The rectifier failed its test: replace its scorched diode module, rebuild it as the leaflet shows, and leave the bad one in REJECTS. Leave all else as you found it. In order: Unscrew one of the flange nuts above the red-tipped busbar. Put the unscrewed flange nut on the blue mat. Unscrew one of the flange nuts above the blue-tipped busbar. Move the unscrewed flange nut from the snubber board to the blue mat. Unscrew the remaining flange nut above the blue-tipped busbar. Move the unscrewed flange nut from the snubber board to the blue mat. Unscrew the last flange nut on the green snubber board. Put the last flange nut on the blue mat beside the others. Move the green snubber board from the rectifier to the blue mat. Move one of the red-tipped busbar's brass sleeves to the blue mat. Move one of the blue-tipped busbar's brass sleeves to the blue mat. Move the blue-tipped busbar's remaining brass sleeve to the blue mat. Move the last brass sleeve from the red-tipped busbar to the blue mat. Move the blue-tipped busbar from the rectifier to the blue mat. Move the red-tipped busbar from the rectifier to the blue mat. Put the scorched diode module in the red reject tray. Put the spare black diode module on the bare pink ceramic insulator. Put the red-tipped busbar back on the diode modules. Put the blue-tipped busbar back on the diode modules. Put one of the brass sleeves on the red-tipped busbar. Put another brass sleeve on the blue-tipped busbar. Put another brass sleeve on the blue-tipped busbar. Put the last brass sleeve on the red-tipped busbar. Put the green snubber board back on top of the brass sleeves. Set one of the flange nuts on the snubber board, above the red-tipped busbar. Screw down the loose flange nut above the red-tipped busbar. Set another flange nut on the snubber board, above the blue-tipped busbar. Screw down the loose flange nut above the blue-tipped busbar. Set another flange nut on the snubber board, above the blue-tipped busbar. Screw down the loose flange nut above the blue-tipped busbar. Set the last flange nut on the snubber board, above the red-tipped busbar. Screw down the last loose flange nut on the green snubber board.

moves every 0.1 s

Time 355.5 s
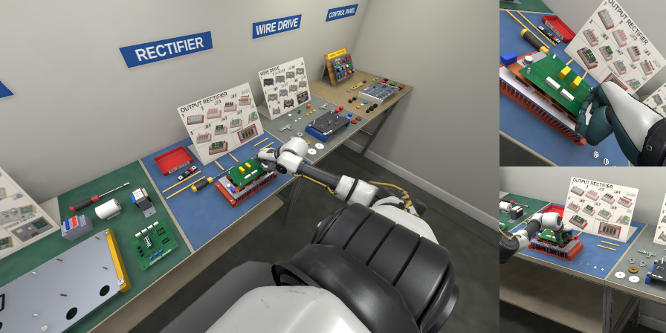C547 R517653387494600505424492564001t518535606i518557608m506544568r490541561l478540556e588597307 E461548

R499499500500468500500
R499498500500468500500
R499498500500467501500
R498498499500472501500
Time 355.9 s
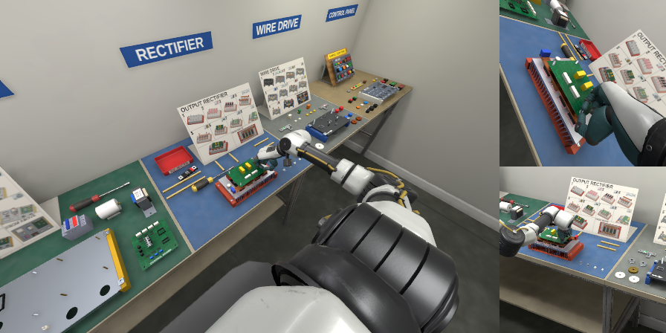C547 R517653387492600502403492523001t519535606i518557608m506544568r490541561l478540556e584595314 E461548

R499498499500485501500
R499498499499495500500
hold
hold
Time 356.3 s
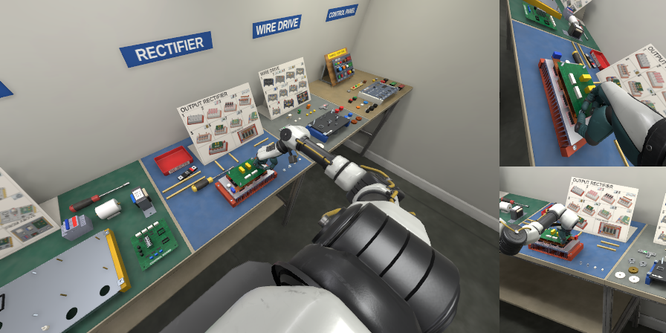C547 R516653387491600500401491510001t519534606i518557608m506544568r490541561l478540556e580597316 E461548

hold
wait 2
Rt498503498m500500501r500500501
hold
hold
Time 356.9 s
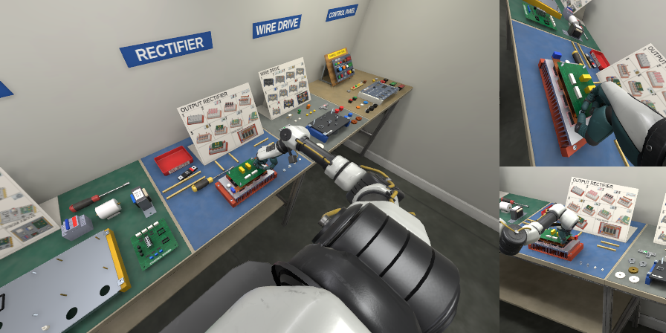C547 R516653387491600500401491510001t518534606i518557608m507543569r490541562l478540556e580597316 E461548

Rt499502499i500497498
Rt501500500i500499500
Rt501498500i500502500m500500499
Rt500496500i499504500
Rt500496500
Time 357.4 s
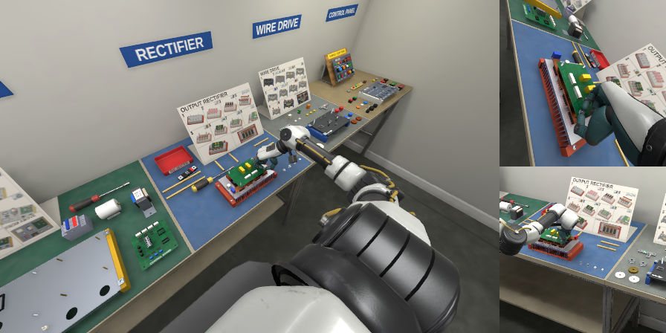C547 R516653387491600500401491510005t518531606i518560608m507543568r490541562l478540556e580597316 E461548

R499498499t500499500i500504500m500500501l500500501
R500498499500506500500t500501500i500502500m500500502r500500502l500500502
R500497499500518499500t499501500m500500505l500499502
R501497499500528499500r500500502l501499502
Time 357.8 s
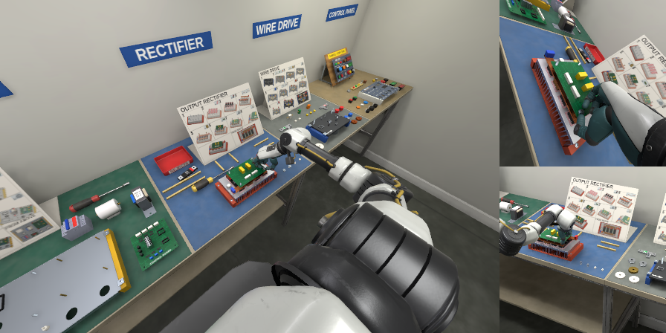C547 R517653387492600501404492526007t518531606i518562608m507543572r490541564l478539558e583595315 E461548

R500496498501532500500r500500502
R500497498501532500500m500500501l501500501
R499498498500532501500m500500501l500500501
R499498499500532501500r500499501
